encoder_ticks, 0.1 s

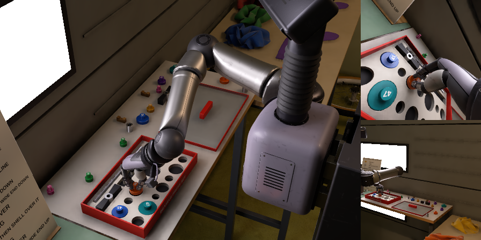R joints 99 18 70 124 51 85 -69, 402 64 45, 3 -3 -100, 100 1 3, 7, tips 13 26 104, 20 44 105, 5 49 105, -9 35 50. Torso joints 808. Base. Camera -87 762 914, 36 -70 -61, -89 -46 0
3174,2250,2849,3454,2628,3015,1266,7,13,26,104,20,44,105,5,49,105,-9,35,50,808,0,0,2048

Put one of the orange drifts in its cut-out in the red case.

3167,2247,2840,3450,2616,3011,1272,0,12,31,103,19,43,105,5,46,104,-9,35,50,808,0,0,2048
